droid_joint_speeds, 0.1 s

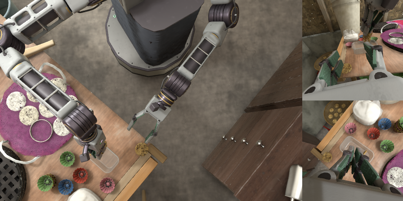R joints -32 88 45 113 -107 82 73, 541 -541 143, 43 -19 -88, -74 -64 -21, 6. L joints 50 -8 -59 82 -136 37 4, 557 -375 126, 33 -91 -26, -92 -37 12, 70. Torso joints 144. Camera 560 -324 1061, -9 5 -99, 52 86 0

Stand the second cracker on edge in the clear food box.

[-0.12, 0.43, -0.18, -0.03, -0.37, 0.19, 0.76, 0.96, 0.23, 0.00, -0.01, -0.14, 0.11, 0.28, -0.06, 0.37, 0.000]
